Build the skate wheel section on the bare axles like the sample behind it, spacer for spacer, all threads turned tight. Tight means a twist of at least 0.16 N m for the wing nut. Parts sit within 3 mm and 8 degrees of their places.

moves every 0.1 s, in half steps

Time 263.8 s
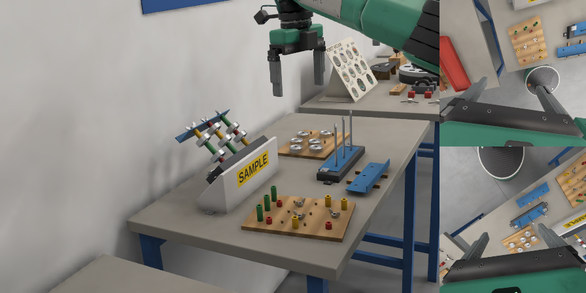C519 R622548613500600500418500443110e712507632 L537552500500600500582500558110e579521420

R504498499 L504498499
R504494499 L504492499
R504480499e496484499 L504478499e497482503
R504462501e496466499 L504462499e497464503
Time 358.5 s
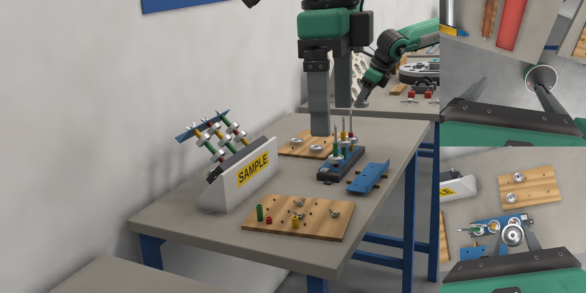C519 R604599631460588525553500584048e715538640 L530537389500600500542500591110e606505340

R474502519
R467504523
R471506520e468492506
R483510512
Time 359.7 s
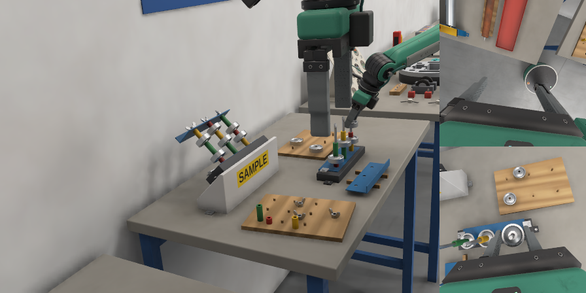C519 R596618636460588525553500584048e704541642 L530537389500600500542500591110e606505340

R504536499e484502503
R504518499
hold
hold
hold
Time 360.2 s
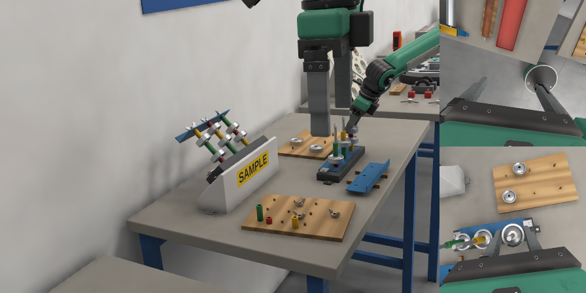C519 R596622636460588525553500585048e703541642 L530537389500600500542500591110e606505340

R502500499500500500513
hold
hold
hold
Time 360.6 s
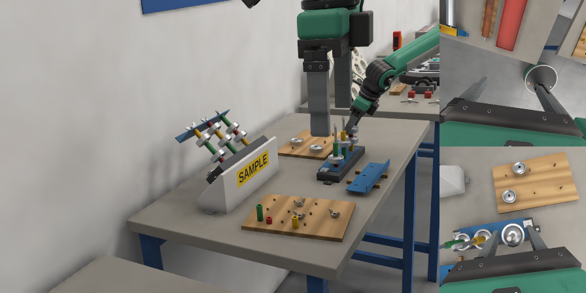C519 R596622636460588525553500585061e703541642 L530537389500600500542500591110e606505340

R502488499
R504470499
R508440498
R511412494
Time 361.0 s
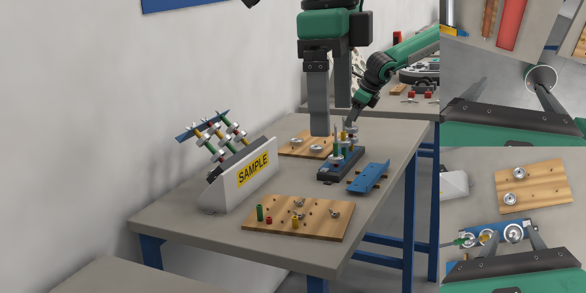C519 R597614636460588525553500585061e705540641 L530537389500600500542500591110e607505340

R498404507500492500500
R473418527500478500500
R445456551500468500500
R424500572500464500500e444490507
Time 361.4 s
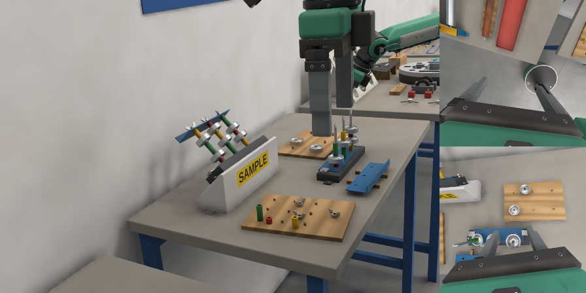C519 R590600643457588518538500592061e706537641 L531537389500600500542500591110e606505340

R417538583500472500500e421496508
R421560582
R425572576
R427576575
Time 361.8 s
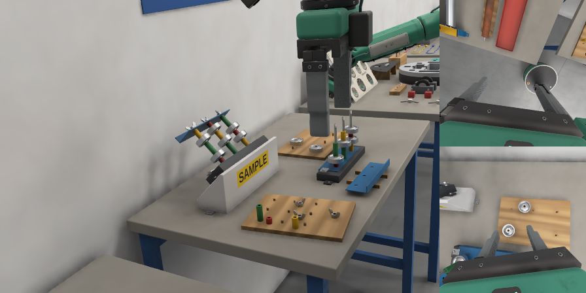C519 R574611658456589513530500596061e688538642 L530537389500600500542500591110e606505340

R427574575
R429574575
R440564563
R459544542
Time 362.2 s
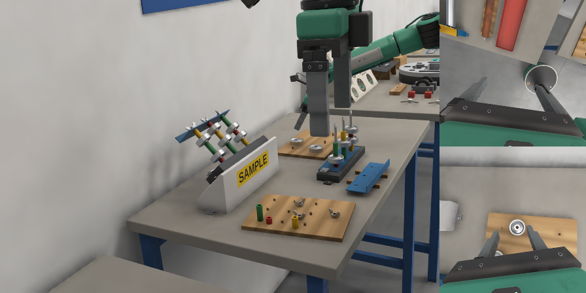C519 R558627674456589513530500596061e668547639 L530537389500600500542500591110e607505340

R479524526
R495508510
hold
R504500499
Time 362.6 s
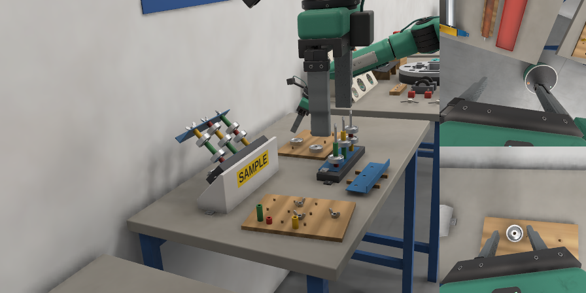C519 R556629676455588514530500595061e663550638 L530537389500600500542500591110e607506340

hold
hold
R502510499
R502524499
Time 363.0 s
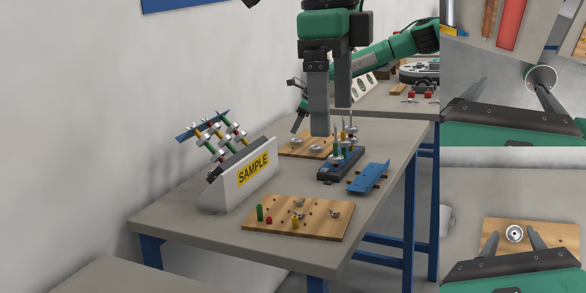C519 R556631676455588514530500595061e663550638 L530537389500600500542500591110e607505340

R502544499e481520491
R503554501e480528490
R503548501e480526490
R504534501
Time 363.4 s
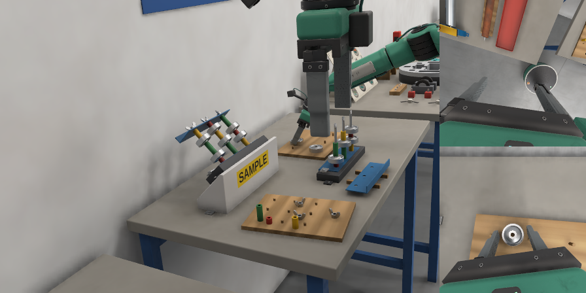C519 R556641677455588514530500595061e660555636 L530537389500600500542500591110e607506340

R502514499
hold
hold
hold
R502498499500500500460
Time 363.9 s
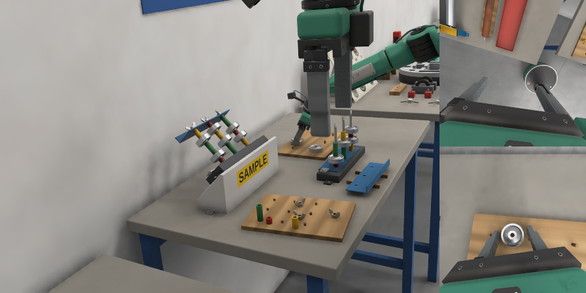C519 R556643677455588514530500595061e659556636 L530537389500600500542500591110e607506340

R502498499500500500460
R502498499500500500460
R504498499500500500490
R504494499500500500490
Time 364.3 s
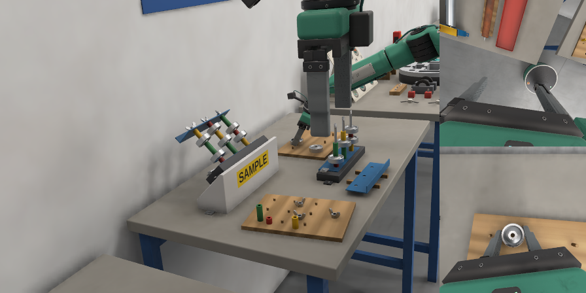C519 R556643677456588514530500595047e659556636 L530537389500600500542500591110e607505340

R502478499501500502490
R501456497
R506426492500500500500
R510404478
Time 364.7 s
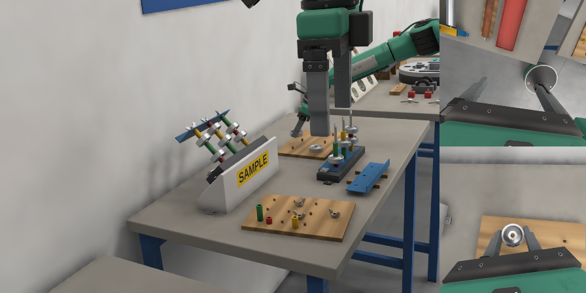C519 R557632676455588514530500595047e662551637 L530537389500600500542500591110e607506340

R520402452500508500500
R529412424500516500500
R535422405497518499500
R538430396497518499500
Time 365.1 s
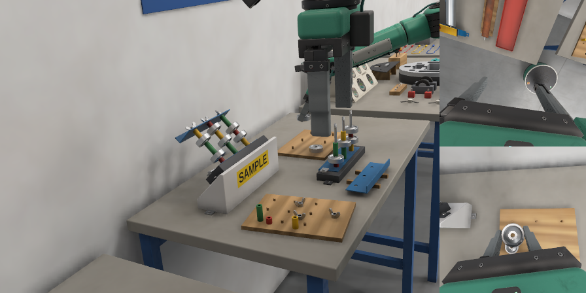C519 R562614659457588519540500592047e673539641 L530537389500600500542500591110e607505340

R541436391499520498500
R540438389500520500500e526470502
R541446384500516500500e517476501
R544458381497512499500e508482500
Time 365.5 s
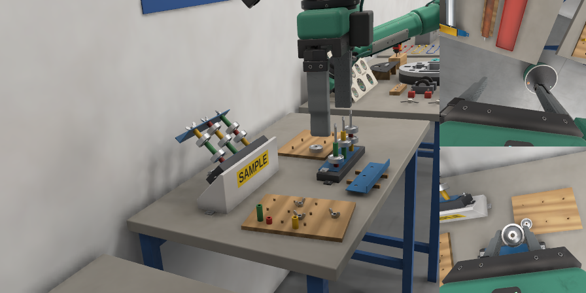C519 R570603639459588524551500586047e681533642 L530537389500600500542500591110e607505340

R545476377497508499500e502488499
R545488377e489492497
R545496377
R541500384
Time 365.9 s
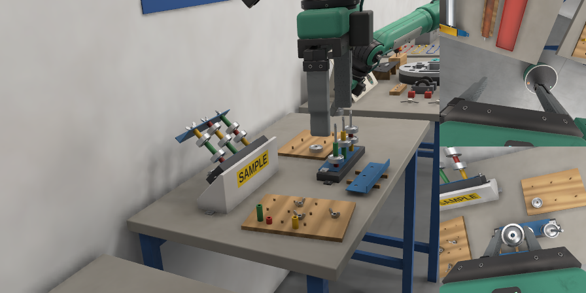C519 R580599610460588525554500584047e681531642 L530537389500600500542500591110e607505340

R533504410
R521500441
R512500471
hold
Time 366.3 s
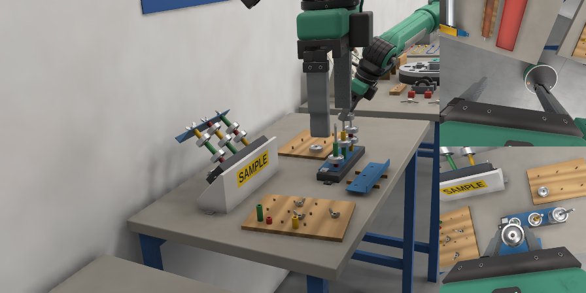C519 R583599599460588525554500584047e676532641 L530537389500600500542500591110e607505340

hold
hold
R488500510
R475502520e484494497
R470504524
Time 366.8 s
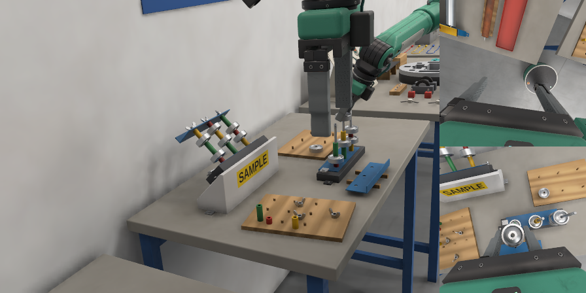C519 R581600600460588525554500584047e675531641 L530537389500600500542500591110e607505340

R473506521
R483510514
R494512506
R501518502
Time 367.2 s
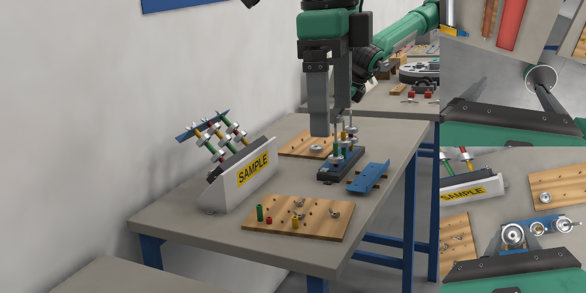C519 R576602604461588525554500584047e673532640 L530537389500600500542500591110e607505340

R503522501
R503532501
R502542499
R502550499e487520498
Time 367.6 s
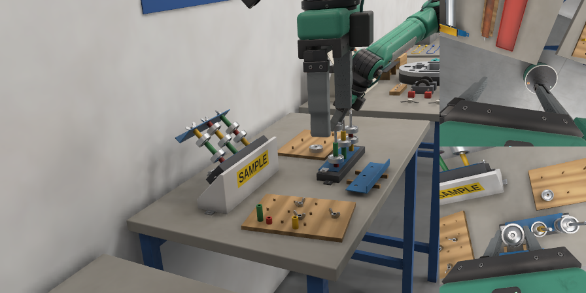C519 R576609604460588525554500584047e671535640 L530537389500600500542500591110e607505340

R504548499e484516497
R504538499
R502528499
R503516501
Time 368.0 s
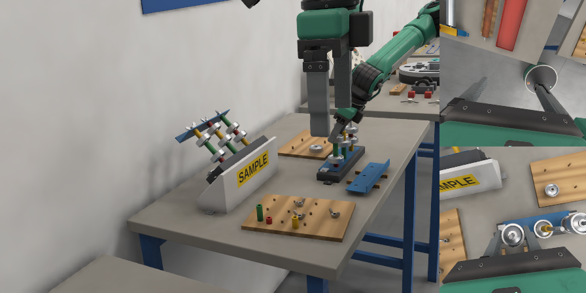C519 R576618604460588525554500584047e669539640 L530537389500600500542500591110e607505340

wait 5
R503500501
hold
hold
R503500501500500500512
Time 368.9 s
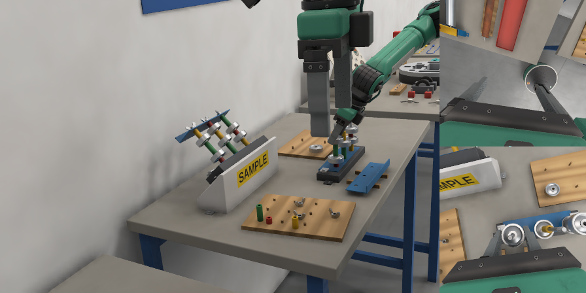C519 R576619604460588525554500584047e669539640 L530537389500600500542500591110e607505340

hold
hold
hold
R511496494
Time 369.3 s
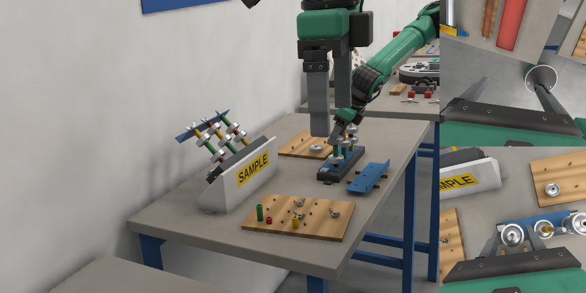C519 R576619604460588525554500584059e669539640 L530537389500600500542500591110e607505340

R525490486
R538486469
R548484447e502494499
R525492425
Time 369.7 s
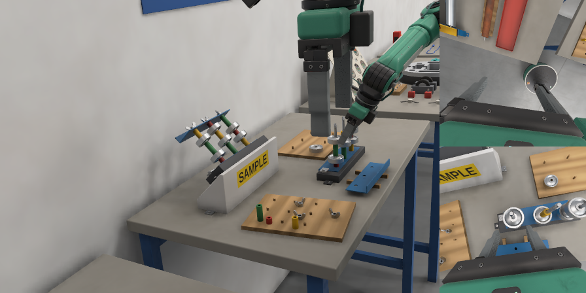C519 R584616596460588525554500584059e672539641 L530537389500600500542500591110e607505340

R472504412
R428514410e370514459
R409518411e364516446
R405516419e374514439
